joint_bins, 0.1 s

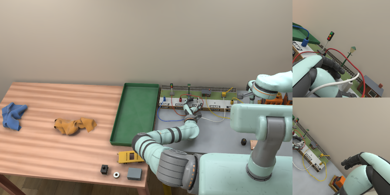R joints 124 52 -90 127 -128 93 -104, 403 -40 327, 0 0 -100, 100 0 0, 81, tips 13 -10 103, 18 89 104, 3 90 105. L joints 43 40 -73 84 119 67 -1, 598 164 51, 79 -58 -19, -60 -80 0, 45, tips 13 -10 105, 18 -68 105, 3 -68 106. Torso joints 274. Camera -347 192 1236, 62 16 -77, 11 -99 -11

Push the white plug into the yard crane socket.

128 128 128 128 128 128 128 255 128 128 128 128 128 128 128 128 128 124 134 129 139 126 133 124 139 128 128 128 128 128 128 128 128 128 128
